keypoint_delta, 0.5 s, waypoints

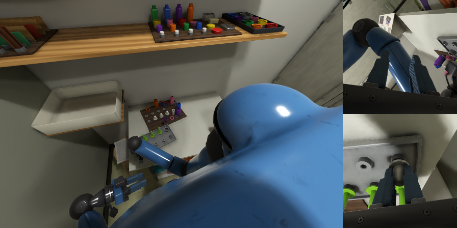R -226 783 293, -15 96 22, -83 0 -56, 18. L -139 617 85, 83 36 43, -56 50 66, 36. Base. Head -38 52. Camera 1638, 0 79 61, 100 0 0

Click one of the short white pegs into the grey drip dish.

R504526501486500488514500508 L501500501499501499499501499 B500500500
